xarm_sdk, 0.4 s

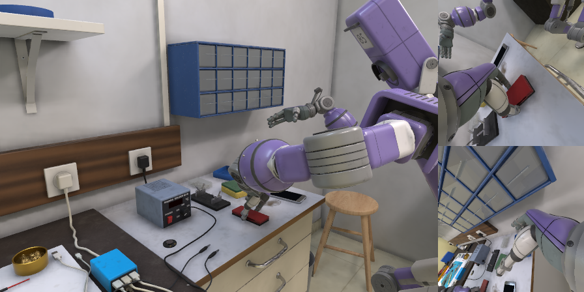R 592 -75 985, -10 95 -29, 99 7 -11, 96, tips 15 -12 123, 21 106 124, 4 106 125, -13 107 122. L 438 319 760, 39 0 -92, 0 100 0, 27, tips 15 -17 124, 15 -74 125, 6 -44 71, -10 -40 63. Camera -75 975 1180, 68 -69 -24, -71 -70 -1
right.set_servo_cartesian([592.0, -74.6, 985.4, -159.3, -72.1, 74.2])
right.set_gripper_position(850)
right.move_thumb(14.9, -12.0, 123.1)
right.move_index(21.1, 105.6, 124.2)
right.move_middle(3.9, 106.3, 125.3)
right.move_ring(-12.6, 106.7, 121.6)
left.set_servo_cartesian([438.2, 319.3, 760.1, 180.0, 23.0, 179.9])
left.set_gripper_position(239)
left.move_thumb(14.8, -16.8, 124.3)
left.move_index(15.0, -74.0, 125.4)
left.move_middle(6.2, -43.5, 71.1)
left.move_ring(-9.9, -40.3, 62.7)

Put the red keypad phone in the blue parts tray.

right.set_servo_cartesian([592.2, -74.6, 985.4, -159.3, -72.1, 74.2])
left.set_servo_cartesian([438.2, 319.2, 763.0, 180.0, 23.0, 179.9])
left.set_gripper_position(106)
left.move_thumb(16.0, -37.4, 120.4)
left.move_index(17.4, -53.0, 120.5)
left.move_middle(6.2, -43.6, 65.2)
left.move_ring(-9.9, -41.3, 57.1)
